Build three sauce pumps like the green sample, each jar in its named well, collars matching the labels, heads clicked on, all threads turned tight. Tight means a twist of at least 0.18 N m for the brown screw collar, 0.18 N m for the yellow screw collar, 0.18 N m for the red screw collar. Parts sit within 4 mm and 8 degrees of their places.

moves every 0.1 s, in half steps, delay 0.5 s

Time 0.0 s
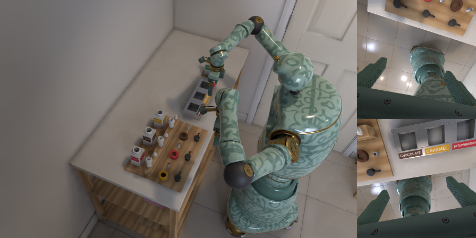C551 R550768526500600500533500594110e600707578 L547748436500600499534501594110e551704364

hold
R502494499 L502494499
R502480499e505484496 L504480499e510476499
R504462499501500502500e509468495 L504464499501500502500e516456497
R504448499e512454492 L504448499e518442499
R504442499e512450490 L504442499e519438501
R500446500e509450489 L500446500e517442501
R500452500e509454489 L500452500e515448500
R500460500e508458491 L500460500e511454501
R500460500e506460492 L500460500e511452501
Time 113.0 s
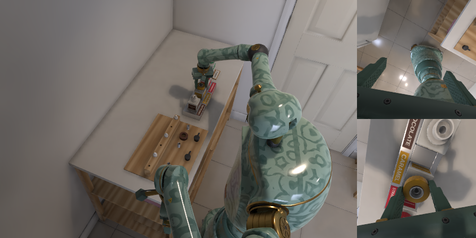C551 R538795555500600501400500491046e595708522 L498724340500600499515501599110e522675273

R500504500497612500500
R501504498497612500500
R501504498499612502500
R501504498499612502500
R500504500497612500500
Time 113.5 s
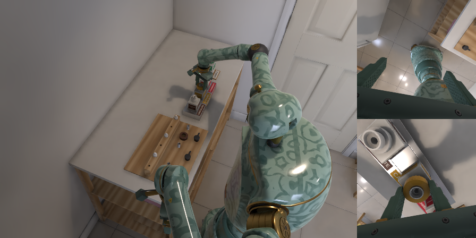C551 R538795554500600501438499578046e594708522 L498724340500600499515501599110e522675273

R500504500497612500500
R500504500497612500500
R501504498499612502500
R501504498499612502500
R500504500497612500500
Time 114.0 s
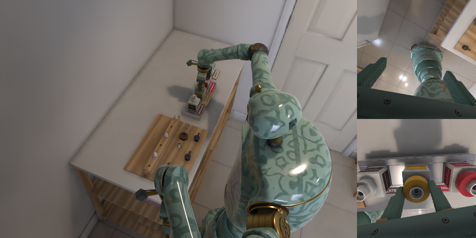C551 R538795554500600501531499595046e594707522 L498724340500600499515501599110e522675273

R500504500497612500500
R501504498498612499500
R503504500500612500500
R503504500499612502500e502506501
R503504500499612502500
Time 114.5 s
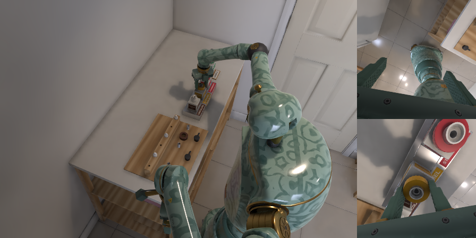C551 R538795554500600501597500526046e594706522 L498724340500600499515501599110e522675273

R500504500498612499500
R500504500498604499500
R501504498500568500500
R503504500500528500500
hold
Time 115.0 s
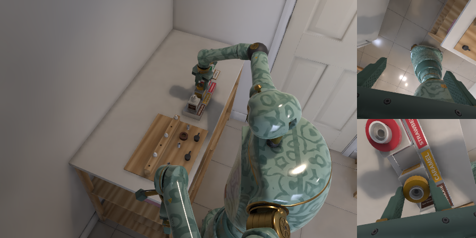C551 R538795554500600501574501433046e593706522 L498724340500600499515501599110e522675273

hold
R503502500500502500513
R503500500500494500500
R500500500500456500500
R500498500500414500500
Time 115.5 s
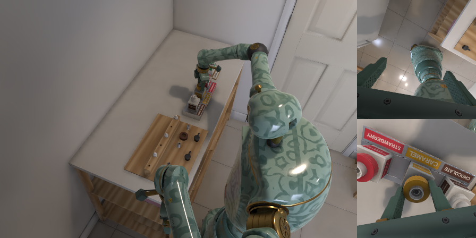C551 R538795554500600501524501403046e593707522 L498724340500600499515501599110e522675273

R500498500500392500500
R500498500502386501500
R500500500502386501500
R501500498500386500500
R501498498500388500500
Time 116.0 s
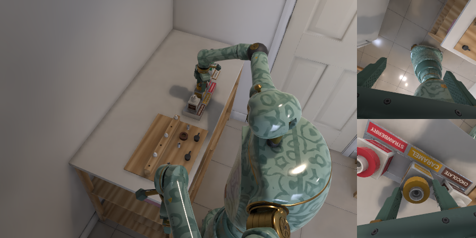C551 R538796554500600500543500410059e593707522 L498724340500600499515501599110e522675273

R500498500500388500500
R500500500502388501500
R500500500502386501500
R500498500502388501500
R503500500501388498500
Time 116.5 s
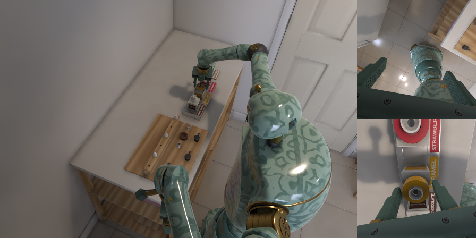C551 R538795554500600500599500488059e594707522 L498724340500600499515501599110e522675273

R501500498501388498500
R500500500502386501500
R500498500502386501500
R500498500502386501500
R500500500501388498500
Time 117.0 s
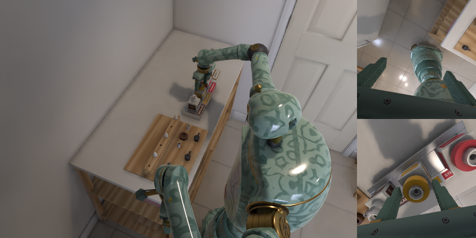C551 R538795554500600500563500578059e594708522 L498724340500600499515501599110e522675273

R500500500501388498500
R501500498502386501500
R501498498502386501500
R502498501502386501500
R500500500500388500500
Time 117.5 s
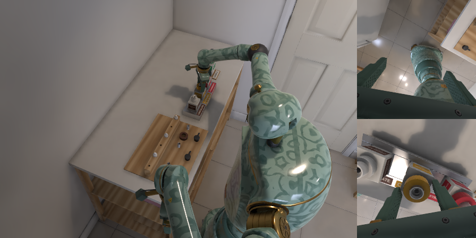C551 R538795554500600500467500594059e594708522 L498724340500600499515501599110e522675273

R500500500500388500500
R500500500503386500500
R500498500502386501500
R501498498502386501500
R501500498500388500500
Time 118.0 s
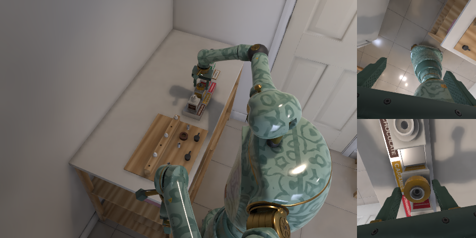C551 R538795554500600500401500512059e594709522 L498724340500600499515501599110e522675273

R502500501500396500500
R500500500500432500500
R500498500502472501500
hold
hold
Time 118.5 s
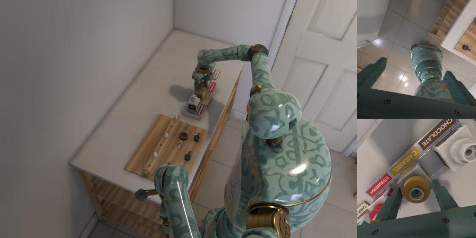C551 R538795554500600500430500429059e595709522 L498724340500600499515501599110e522675273

R501500498500502500481
hold
R500500500500500500500
hold
R500498500500508500500
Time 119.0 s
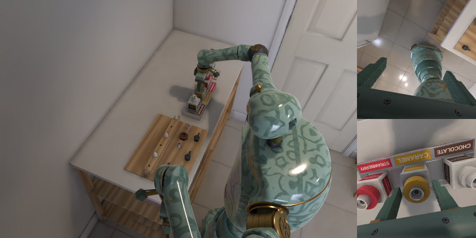C551 R538795554500600500464500407059e595709522 L498724340500600499515501599110e522675273

R500500500500546500500
R500500500500586500500
R500500500498608499500
R502500501498612499500
R503500500500612500500
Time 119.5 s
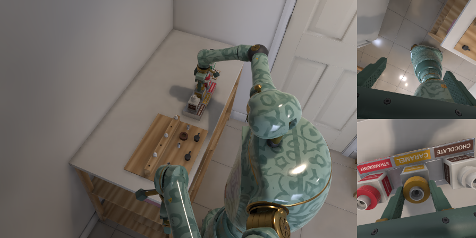C551 R538795554500600500463500407046e595709522 L498724340500600499515501599110e522675273

R501500498500614500500
R501500498498614499500
R500500500498614499500
R503500500498614499500
R503500500497612500500
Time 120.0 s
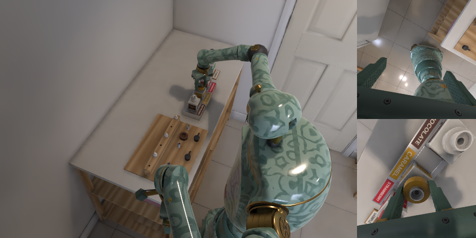C551 R538796554500600500407500462046e594709522 L498724340500600499515501599110e522675273

R503500500497614500500
R501500498498614499500
R501500498498614499500
R501500498498612499500
R501500498500612500500
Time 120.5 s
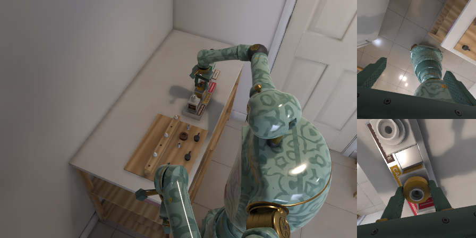C551 R538796554500600501419500559046e594708522 L498724340500600499515501599110e522675273

R500502500500614500500
R500502500497614500500
R501500498497614500500
R501500498499614502500
R500502500499614502500
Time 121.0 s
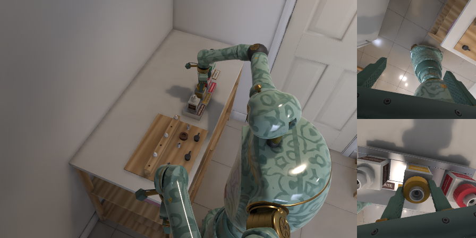C551 R538796554500600501507499600046e594708522 L498724340500600499515501599110e522675273

R500500500499612502500e506506499
R500502500497612500500
R500502500497614500500
R501502498498614499500
R501502498500614500500
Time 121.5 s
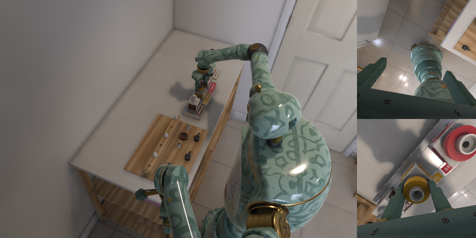C551 R538796554500600501589500546046e593707522 L498724340500600499515501599110e522675273

R501502498500612500500
R500502500500612500500
R500502500500606500500
R500500500500568500500
R500500500500528500500
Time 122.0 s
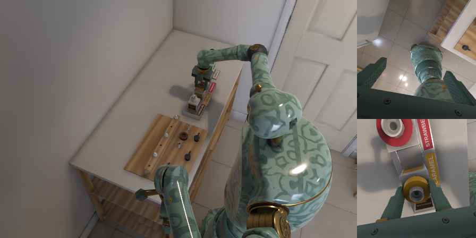C551 R538796554500600500586500449046e594708522 L498724340500600499515501599110e522675273

hold
hold
R500500500502498501513
hold
R503500500500500500500
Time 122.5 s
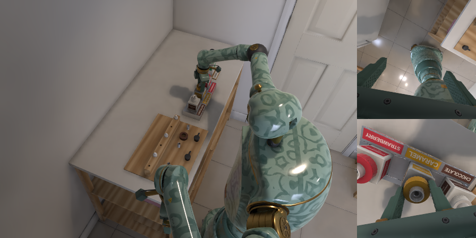C551 R538796554500600500523500403046e593708522 L498724340500600499515501599110e522675273

hold
R500498500500494500500
R500498500500456500500
R500498500500414500500
R500500500502392501500
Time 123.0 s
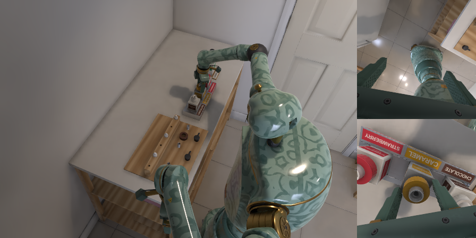C551 R538797554500600501522501403059e593708522 L498724340500600499515501599110e522675273

R500500500502388501500
R500498500502388501500
R501498498500388500500
R501500498500388500500
R500500500501388498500
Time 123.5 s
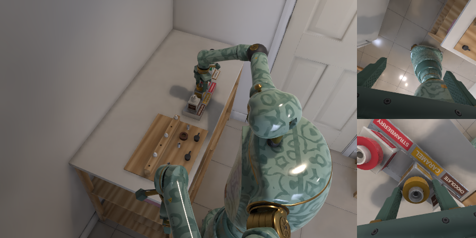C551 R538796554500600500558500419059e594708522 L498724340500600499515501599110e522675273

R500498500503388500500
R500498500502388501500
R500500500500388500500
R500500500500388500500
R500500500502388501500
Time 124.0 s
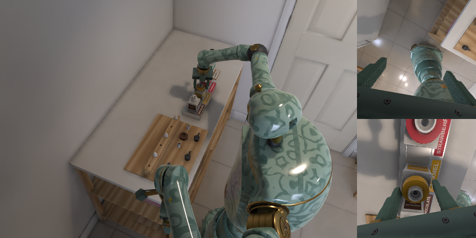C551 R538797554500600500600500505059e594708522 L498724340500600499515501599110e522675273

R502498501502388501500
R501498498501388498500
R501500498501388498500
R500500500502388501500
R502498501502388501500
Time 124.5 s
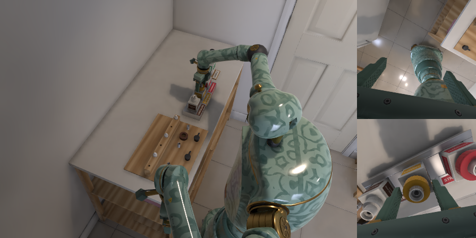C551 R538797554500600500549500587059e594709522 L498724340500600499515501599110e522675273

R500498500502388501500
R501500498500388500500
R501500498500388500500
R500498500502388501500
R500498500502388501500
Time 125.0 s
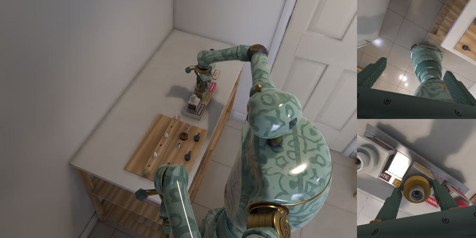C551 R538797554500600500453500588059e594709522 L498724340500600499515501599110e522675273

R500498500503388500500
R500500500503388500500
R500500500500388500500
R501500498500388500500
R501498498502396501500
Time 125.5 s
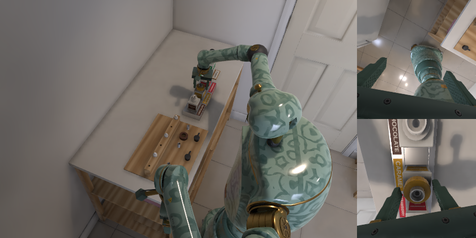C551 R538796554500600500400500507059e594709522 L498724340500600499515501599110e522675273

R500498500502434501500
R502498501500474500500
hold
R500500500500500500500
R500500500500500500481
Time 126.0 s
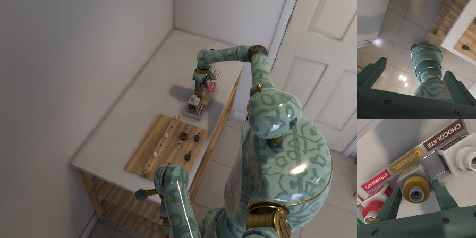C551 R538797554500600500440500420059e594709522 L498724340500600499515501599110e522675273

hold
hold
hold
R501498498500508500500
R501498498500544500493
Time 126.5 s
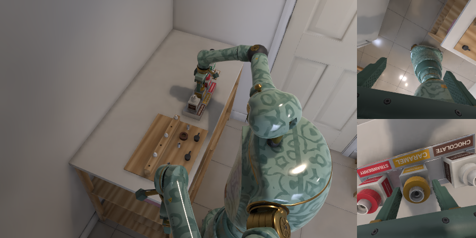C551 R538796554500600500458500409059e594709522 L498724340500600499515501599110e522675273

R500500500500584500504
R500500500498604499500
R500500500498608499500
R501500498500608500500
R501500498500608500500
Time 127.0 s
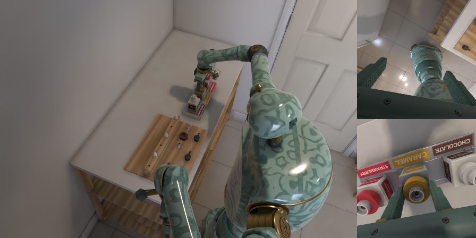C551 R538796554500600500453500412046e594709522 L498724340500600499515501599110e522675273

R503500500499608502500
R502500501497610500500
R501500498497610500500
R501500498498610499500
R501500498498608499500
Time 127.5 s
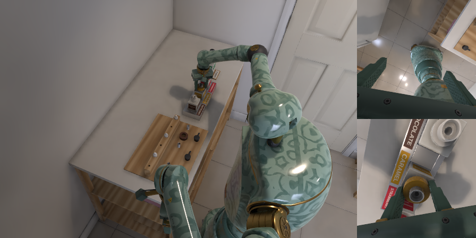C551 R538797554500600501401500485046e594709522 L498724340500600499515501599110e522675273

R501500498498608499500
R500500500498608499500
R500500500499610502500
R501500498499610502500
R501500498499608502500
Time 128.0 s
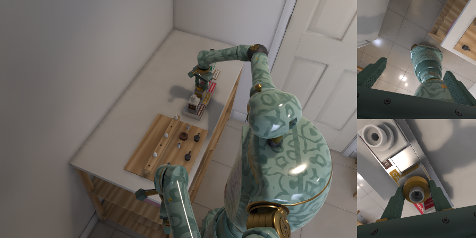C551 R538797554500600501432499573046e594709522 L498724340500600499515501599110e522675273

R501500498498610499500
R500500500497610500500
R500500500497608500500
R500500500499608502500
R501500498500608500500
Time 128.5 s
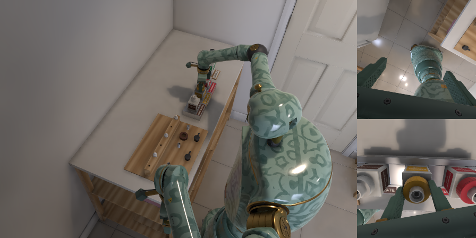C551 R538797554500600501523499597046e594708522 L498724340500600499515501599110e522675273

R501500498499610502500
R500500500497610500500
R500500500497606500500
R500500500500592500500
R501498498500574500500
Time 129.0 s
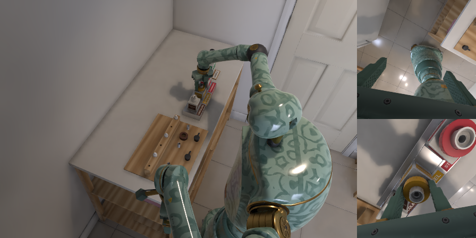C551 R538797554500600501593500536046e593708522 L498724340500600499515501599110e522675273

R501498498500546500500
hold
R503498500500504500500
hold
R503498500500504500516
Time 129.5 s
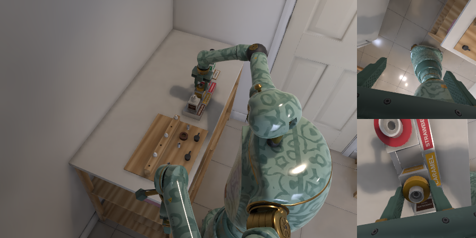C551 R538797554500600501587500450047e593708522 L498724340500600499515501599110e522675273

hold
hold
R500500500
R500500500500492500500
R500500500500454500500
R500498500500412500500
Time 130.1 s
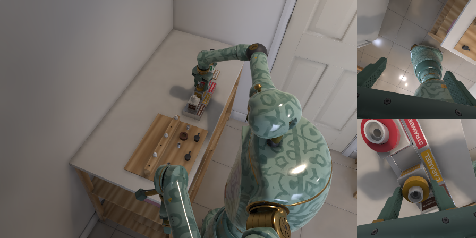C551 R538797554500600501579500439062e593707522 L498724340500600499515501599110e522675273

R500500500500390500500
R498500499502384501500
R501500498502384501500
R501498498502382501500
R500498500500384500500
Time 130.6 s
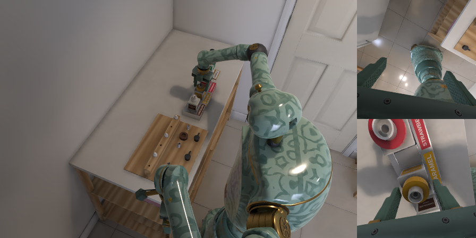C551 R538797554500600500590500457062e593708522 L498724340500600499515501599110e522675273

R500498500501384498500
R500500500503384500500
R500500500502384501500
R502498501500382500500
R503498500500382500500
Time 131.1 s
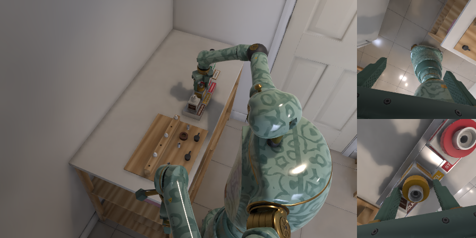C551 R538797554499600500583500556062e593708522 L498724340500600499515501599110e522675273

R500500500502384501500
R500494500502390501500
R501472498503414500500e511490498
R500444497503444500500e515470496
R495422486500460500500e516458495
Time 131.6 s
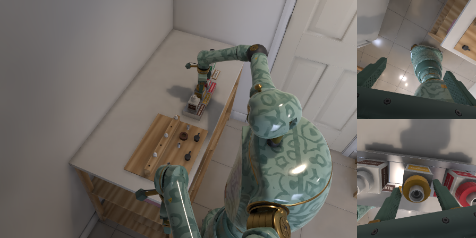C551 R538797554500600500493500600062e593709522 L498724340500600499515501599110e522675273

R491416468498462499500e518456493
R479446437500462500500e512466494
R468484412500464500500e504490498
R463514398500464500500
R463526398498462499500
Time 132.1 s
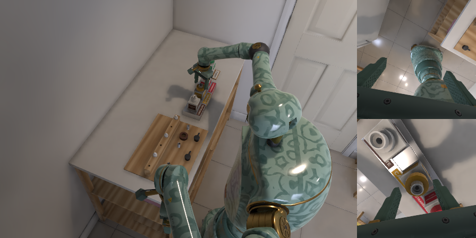C551 R538790554500600501426499568062e595706521 L498724340500600499515501599110e522675273

R466532398498462499500
R465534399499464502500
R465534399499464502500
R465532399500462500500
R465532399500462500500
